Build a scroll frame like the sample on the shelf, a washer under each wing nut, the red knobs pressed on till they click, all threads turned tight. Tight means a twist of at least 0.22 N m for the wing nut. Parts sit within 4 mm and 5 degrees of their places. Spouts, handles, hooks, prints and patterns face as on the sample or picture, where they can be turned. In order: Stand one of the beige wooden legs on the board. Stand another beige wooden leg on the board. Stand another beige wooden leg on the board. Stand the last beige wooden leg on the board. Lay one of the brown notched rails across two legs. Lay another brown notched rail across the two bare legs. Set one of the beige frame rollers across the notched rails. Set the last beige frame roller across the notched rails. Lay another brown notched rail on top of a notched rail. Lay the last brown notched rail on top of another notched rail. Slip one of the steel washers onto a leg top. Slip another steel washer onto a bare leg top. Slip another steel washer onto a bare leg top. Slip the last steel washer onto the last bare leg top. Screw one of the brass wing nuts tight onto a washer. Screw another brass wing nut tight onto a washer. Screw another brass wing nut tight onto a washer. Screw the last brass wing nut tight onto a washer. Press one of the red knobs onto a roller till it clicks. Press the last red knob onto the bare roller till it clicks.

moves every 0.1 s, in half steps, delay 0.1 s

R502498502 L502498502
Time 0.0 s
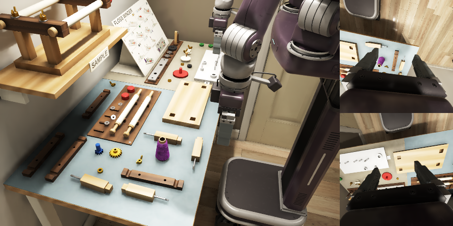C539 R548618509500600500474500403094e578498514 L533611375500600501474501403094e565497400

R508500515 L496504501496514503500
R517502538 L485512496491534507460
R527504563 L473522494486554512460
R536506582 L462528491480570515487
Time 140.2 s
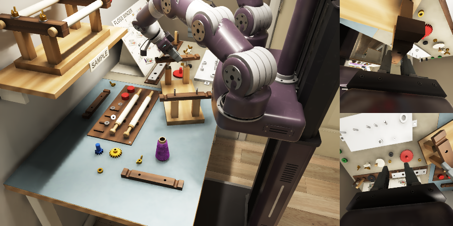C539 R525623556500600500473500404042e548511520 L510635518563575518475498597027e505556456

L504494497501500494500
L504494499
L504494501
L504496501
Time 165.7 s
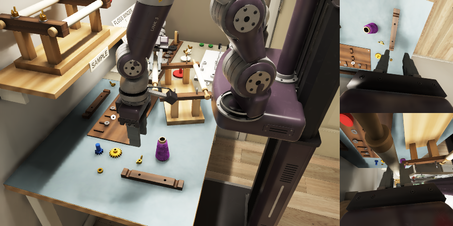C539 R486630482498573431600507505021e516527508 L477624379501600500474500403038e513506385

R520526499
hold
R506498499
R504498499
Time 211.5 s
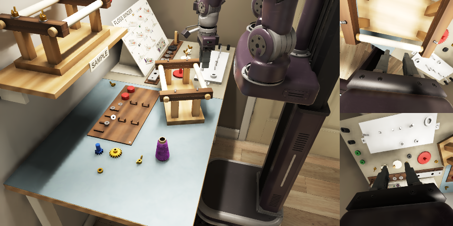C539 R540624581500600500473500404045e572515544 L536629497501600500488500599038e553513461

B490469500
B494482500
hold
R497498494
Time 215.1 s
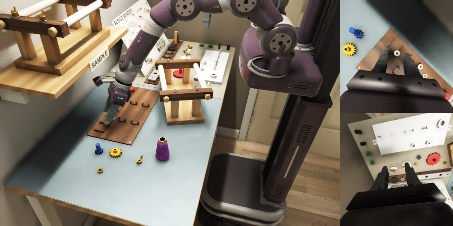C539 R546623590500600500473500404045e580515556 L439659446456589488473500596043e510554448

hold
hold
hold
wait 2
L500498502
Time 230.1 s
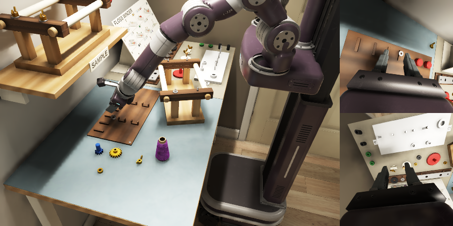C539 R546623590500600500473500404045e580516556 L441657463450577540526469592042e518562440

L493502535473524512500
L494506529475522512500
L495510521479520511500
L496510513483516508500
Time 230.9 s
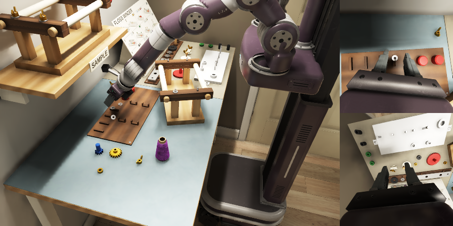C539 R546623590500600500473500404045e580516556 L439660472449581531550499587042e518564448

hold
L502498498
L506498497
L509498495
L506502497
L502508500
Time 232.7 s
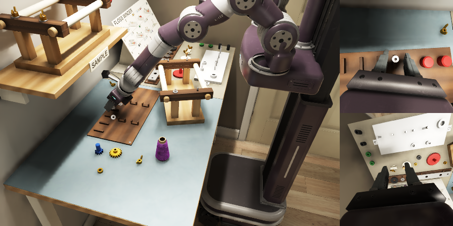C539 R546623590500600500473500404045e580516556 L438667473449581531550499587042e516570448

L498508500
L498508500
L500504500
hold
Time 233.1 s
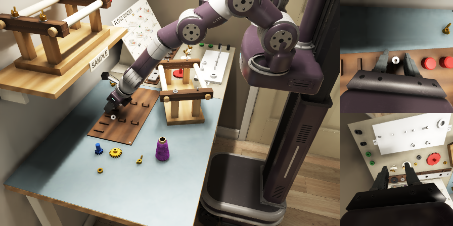C539 R546623590500600500473500404045e580516556 L437669473449580531550499587042e516573449

hold
hold
hold
L502502500500500500460
L502502500500500500460
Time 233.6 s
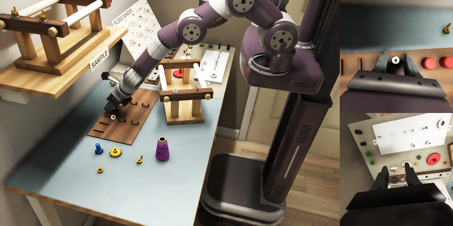C539 R546623590500600500473500404045e580516556 L437669473449580530550499587042e516573449

L502502502500502500468
hold
hold
hold
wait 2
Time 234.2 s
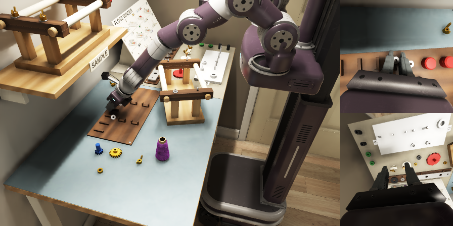C539 R546623590500600500473500404045e580516556 L437669473449580530550499586018e516573449

L506478499
L516454496500504500500
L545444490500512502500
L576450479500520500500
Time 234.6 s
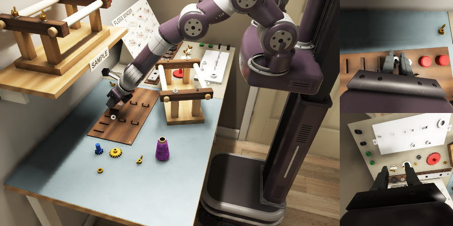C539 R546623590500600500473500404045e580516556 L439663473449580531552499585018e517569448

L587448474500526500500
L585440474500532498500
L581434476500536498500
L582432478500538498500
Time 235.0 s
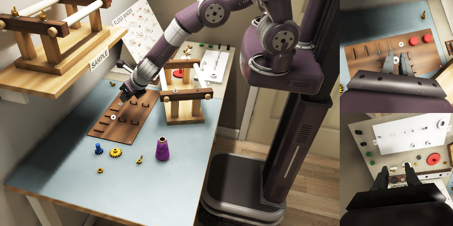C539 R546623590500600500473500404045e580516556 L456651468455580540568500574018e529557443

L582434482501538496500
L583438486499538496500
L585442488500538498500
L589444489500540498500
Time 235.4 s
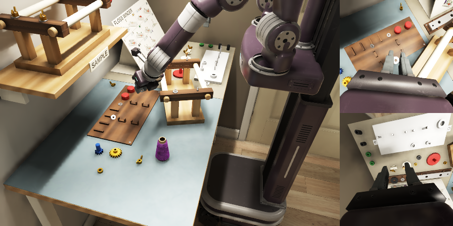C539 R546623590500600500473500404045e580516556 L472638464468580550584500554018e539544438

L594448491502540498500
L596452492502540498500
L600456492500540498500
L604458491499538496500
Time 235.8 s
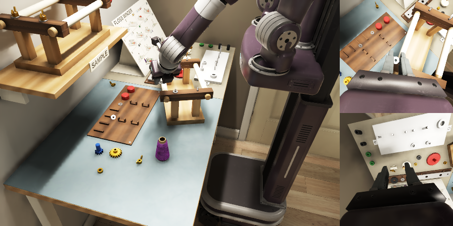C539 R546623590500600500473500404045e580516556 L491627462482580557596501529018e550534437

L607464489499538496500
L607476487500540498500
L599498484502540498500
L587518484502536498500
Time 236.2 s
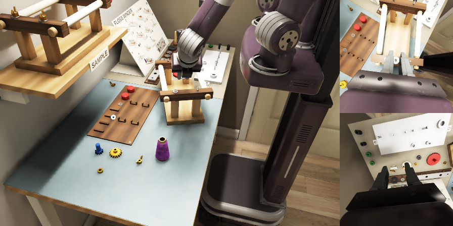C539 R546623590500600500473500404045e580516556 L513621459498580559600501502018e556522436

L561536487500528498500
L537544491498518498500
L517530494498510498500
L506510497
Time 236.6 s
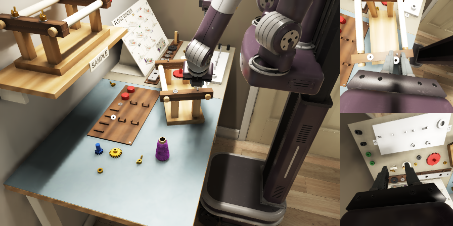C539 R546623590500600500473500404045e580516556 L524629457509580559599500485018e554523433

hold
hold
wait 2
L500500498
hold
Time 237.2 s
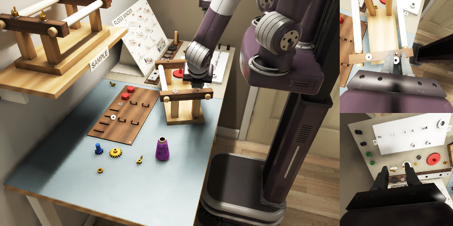C539 R546623590500600500473500404045e580516556 L524629456510581559599500485018e553524433

hold
hold
L500500502
L503500506
Re500502500 L503500508e492496501
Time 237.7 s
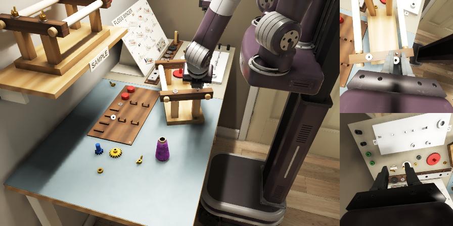C539 R546623590500600500473500404045e580516556 L523630457510581559599500485018e553524433

L503502508
L503502510
L503502510
L503500510
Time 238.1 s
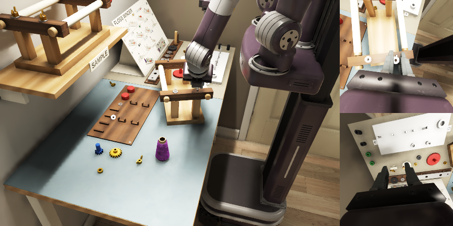C539 R546623590500600500473500404045e580516556 L524630459510581558599499485018e552524434

L505500509
L505502509
L503502510
L503502508
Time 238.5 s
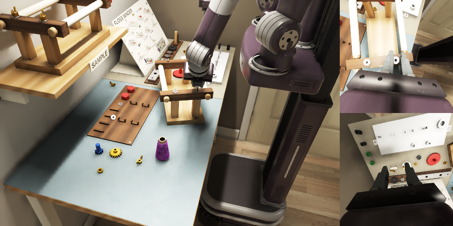C539 R546623590500600500473500404045e580516556 L525631461510581558599500485018e552524435

L503502504
L502504500
L500504500
L500506500
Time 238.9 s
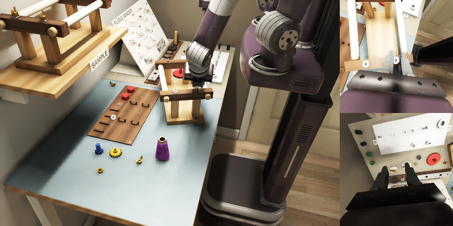C539 R546623590500600500473500404045e580516556 L525632462510580559599499485018e552524435

L502508500
L502508498
L500508498
L500508500
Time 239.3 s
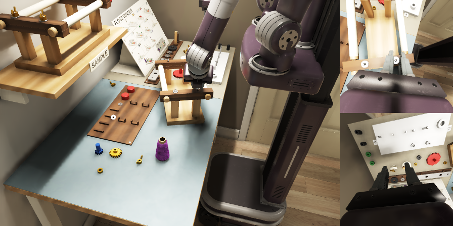C539 R546623590500600500473500404045e580516556 L525633461510580559599500485018e551525435

L502508500
L502506500
hold
Le447480483
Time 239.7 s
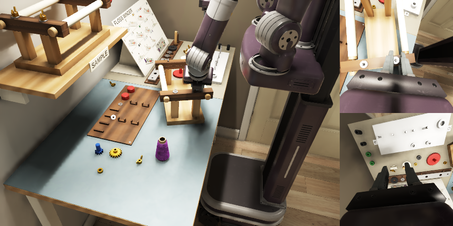C539 R546623590500600500473500404045e580516556 L525635462509580559599500485018e550526434

Le447480483
Le447480483
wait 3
L502498498500500500511
hold
hold
L500498500
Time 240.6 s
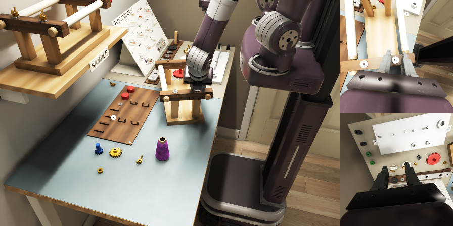C539 R546623590500600500473500404045e580516556 L525635461509581559599500485029e550526434

L500496500
L501484496
L501472492
L500466488
L500468488
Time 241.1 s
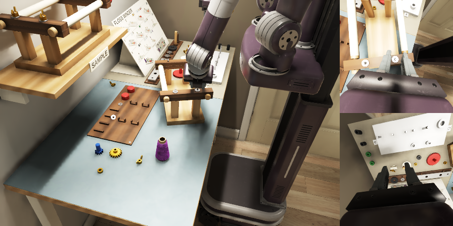C539 R546623590500600500473500404045e580516556 L525631460509581558599500485029e552523434

L501478494
Le470480488
Le464484489
Le470488488
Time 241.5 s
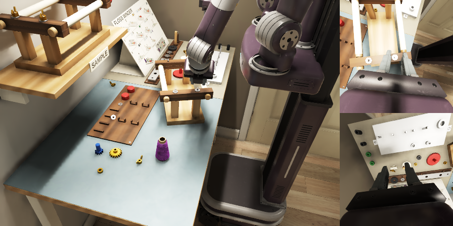C539 R546623590500600500473500404045e580516556 L525627459509581559599500485029e553521434

Le474490490
Le474490489
L498498500
L477494505497502505500
L451490511493500507513
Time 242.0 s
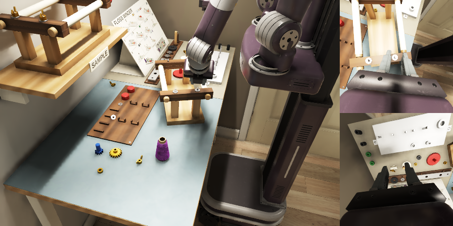C539 R546623590500600500473500404045e580516556 L524627459509580559599500485029e553521434

L424486507490494512500
L407484499488486512500
L396488493488478512500
L394494491491472507500
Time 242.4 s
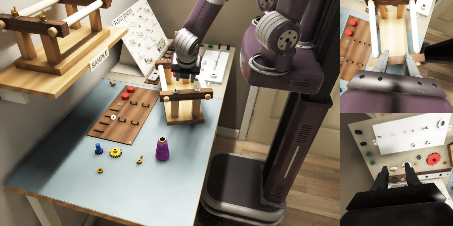C539 R546623590500600500473500404045e580516556 L510625461502585553599505488042e549520436

L396508491492468503500
L398522492494466501500
L403536498495464497500
L409548503497464494500
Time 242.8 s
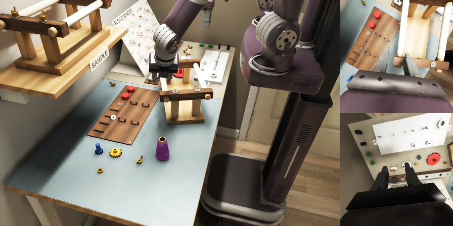C539 R546623590500600500473500404045e580516556 L488627460490588547599507509042e539524437

L418560508497464492500
L425568511499464492500
L429570514499464494500
L432572518499464494500
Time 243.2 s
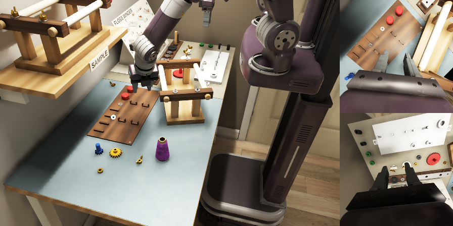C539 R546623590500600500473500404045e580516556 L470639461485590542594500533042e525535439

L430570520499464496500
L426566523502464500500
L421552525503464504500
L421538527503466508500
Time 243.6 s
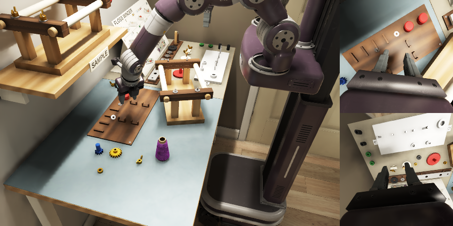C539 R546623590500600500473500404045e580516556 L455654466480591537583496555042e513550442

L431520528503474510500
L447508524505484509500
L470500514503492508500
hold
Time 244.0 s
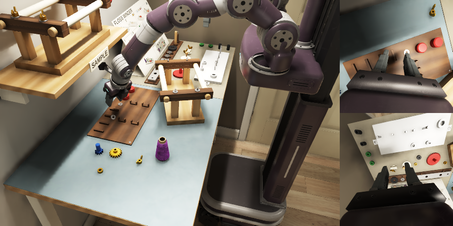C539 R546623590500600500473500404045e580516556 L441660472469589535572497569042e508559447

hold
hold
L500498498
hold
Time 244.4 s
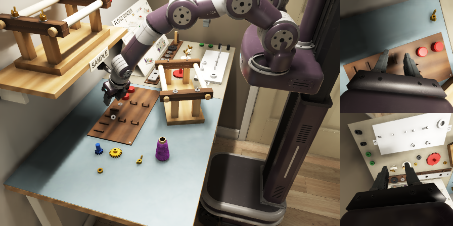C539 R546623590500600500473500404045e580516556 L440660473467588535571498570042e508560447

L509496509
L524490529
L534492540500500500492
L532502540
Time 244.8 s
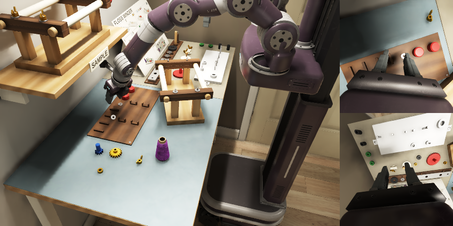C539 R546623590500600500473500404045e580516556 L442659476467588535571499570040e509559449

L522506529
L512504514500500500500
hold
hold
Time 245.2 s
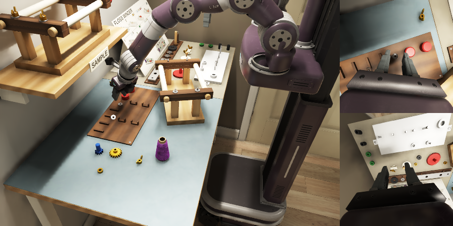C539 R546623590500600500473500404045e580516556 L446660481467588535571499571034e511557453

hold
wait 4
L504498499
hold
hold
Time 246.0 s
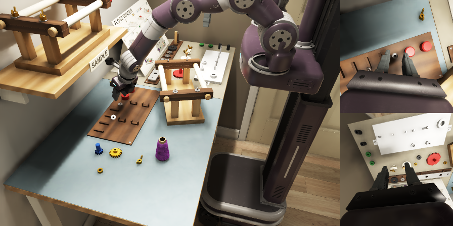C539 R546623590500600500473500404045e580516556 L446660481467588535571499570034e511557453

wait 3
L502500500
L500504500
L500508500
L500510500
L500510502
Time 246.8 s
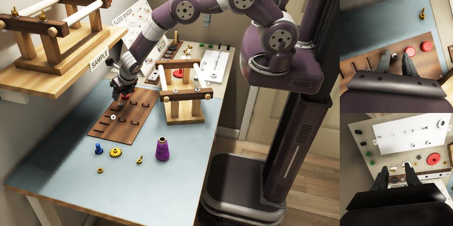C539 R546623590500600500473500404045e580516556 L446661482467588535571499570034e511558453

L500508502
L500508502
L498508500
L498510500
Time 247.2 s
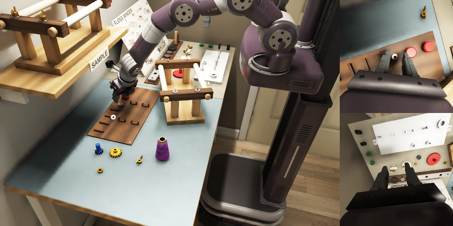C539 R546623590500600500473500404045e580516556 L446664482467588535571499570034e510561453

L500510500
L500508502
L500508502
L500508502
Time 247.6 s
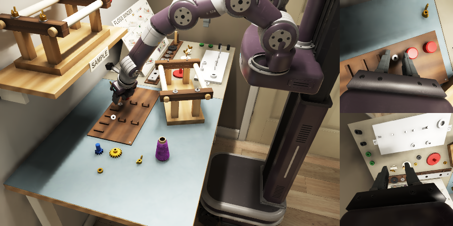C539 R546623590500600500473500404045e580516556 L445666482467588535571499570034e510563453

L500508500
L498508500
L500512502
L500510502
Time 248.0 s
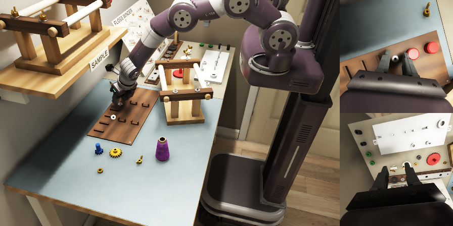C539 R546623590500600500473500404045e580516556 L445668483467588535571499570034e509565453

L500502500
hold
hold
hold
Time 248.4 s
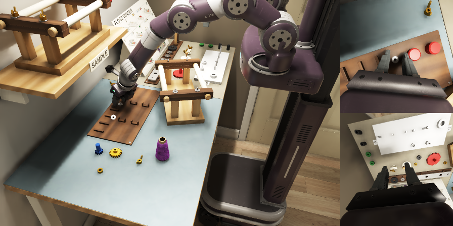C539 R546623590500600500473500404045e580516556 L445669483467588535571499570034e509566454

hold
L502500498500500500466
hold
hold
L502500500
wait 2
L508474499
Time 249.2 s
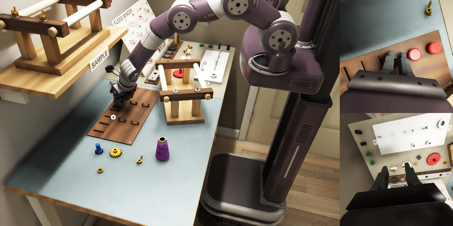C539 R546623590500600500473500404045e580516556 L444669483467588534571499570019e509566454

L518448497500502498500
L545434490499506494500
L576436481498512488500
L590438481496522488500
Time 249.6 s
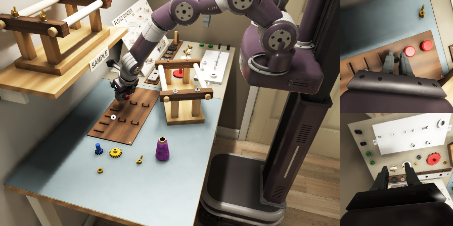C539 R546623590500600500473500404045e580516556 L449661482469589535572498569019e512557453

L587438488497532492500
L579438503499538496500
L573438516502538498500
L571436530502540500500
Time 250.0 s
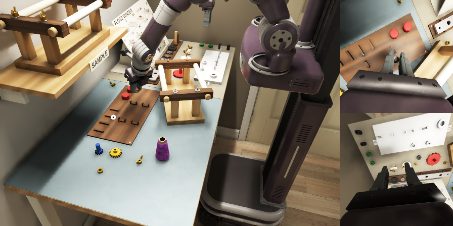C539 R546623590500600500473500404045e580516556 L466648480480590538584496554019e520541450

L570436541503540504500
L571438548503540504500
L574440552503540504500
L573444556503540506500
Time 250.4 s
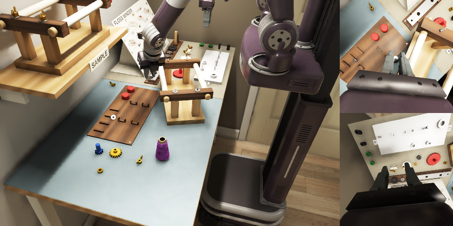C539 R546623590500600500473500404045e580516556 L480636487489589543596498529019e530530452

L571450559503540506500
L569456561505540505500
L569462563505540503500
L569472563505540503500
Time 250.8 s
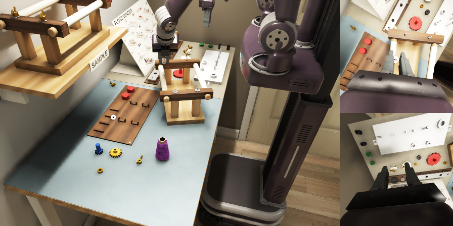C539 R546623590500600500473500404045e580516556 L495625499498588547600502501019e540522456

L569484561502538502500
L565500559502538500500
L560518554502536498500
L548534540499528494500
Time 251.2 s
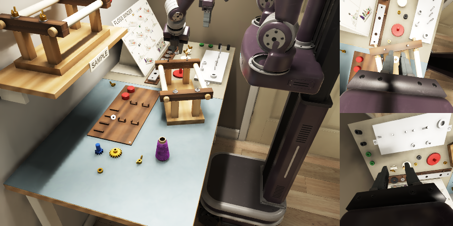C539 R546623590500600500473500404045e580516556 L509622512509588547597504474019e545520461

L531542522499518492500e484536527
Re500498502 L517530508499510494500
hold
hold
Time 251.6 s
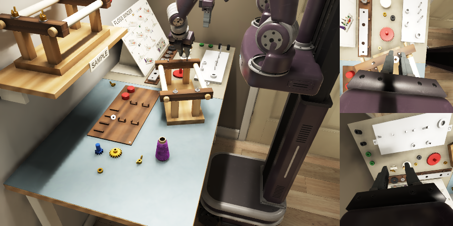C539 R546624590500600500473500404045e580516556 L516630518520588544592499460019e542526467

L502500498
hold
L502498502
L507500505
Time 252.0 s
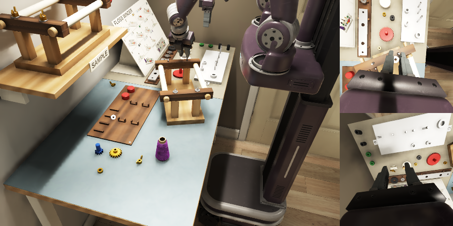C539 R546623590500600500473500404045e580516556 L516630518520588544592499460019e541526467

L509500507
L509502507
L509500505
L508500503
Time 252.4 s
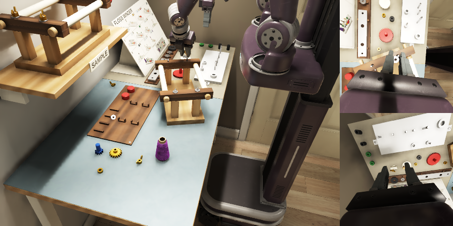C539 R546623590500600500473500404045e580516556 L517630520520588544592499460019e542526468

L508502503
L509502505
L509502505
L509500505
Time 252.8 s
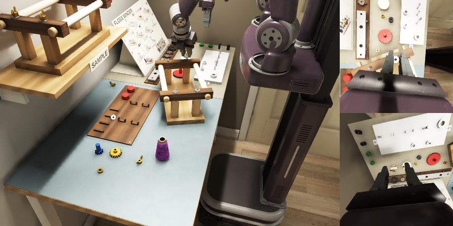C539 R546623590500600500473500404045e580516556 L519631521520588544592499460019e542526469

L506502501
L504504499e504508497
L502504498
L502504498
